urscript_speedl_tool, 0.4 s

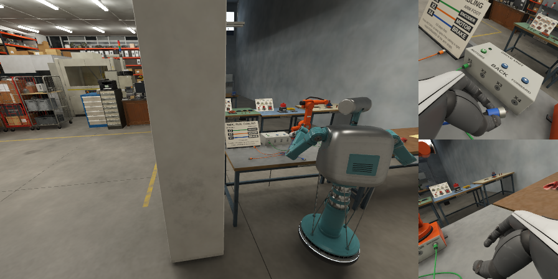R 1440 644 1667, -57 58 58, 71 0 70, 17, tips 15 25 124, 15 69 126, 7 43 74. L 919 688 1800, 51 58 64, 86 -27 -44, 4, tips 15 -34 124, 15 -61 126, 7 -45 62. Base. Camera 850, -1 36 93, 100 2 0

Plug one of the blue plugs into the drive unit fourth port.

speedl(in_tool([0.000, 0.000, 0.000, 0.00, 0.00, 0.00]), a=5) # right
rq_move(210) # right
set_thumb([0.000, 0.000, 0.000]) # right
set_index([0.000, 0.000, 0.000]) # right
set_middle([0.000, 0.000, 0.000]) # right
speedl(in_tool([-0.010, -0.039, 0.107, 0.31, 0.17, -0.53]), a=5) # left
rq_move(255) # left
set_thumb([0.000, 0.000, 0.000]) # left
set_index([0.002, 0.003, -0.002]) # left
set_middle([0.000, 0.000, 0.000]) # left
set_base([0.000, 0.000, 0.000])
